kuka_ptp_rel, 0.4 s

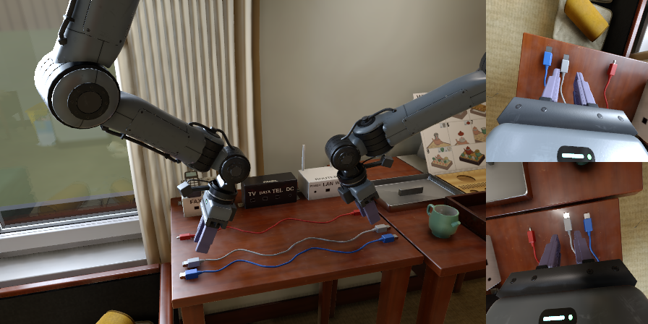R joints 3 25 -65 84 -15 -86 -13, 214 -184 56, 2 -45 -90, -100 -4 0, 29. L joints -1 34 -58 89 -28 -79 -1, 197 258 56, -2 40 -92, 100 5 0, 29. Torso joints 673. Base. Camera -493 269 545, 91 -16 -39, -19 -98 -4

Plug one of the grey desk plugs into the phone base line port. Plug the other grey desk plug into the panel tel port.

R: PTP_REL {A1 1.83, A2 0.38, A3 -3.51, A4 -6.31, A5 1.28, A6 6.48, A7 0.45}
L: PTP_REL {A1 3.13, A2 -0.25, A3 -6.08, A4 -6.93, A5 4.34, A6 6.01, A7 -0.22}
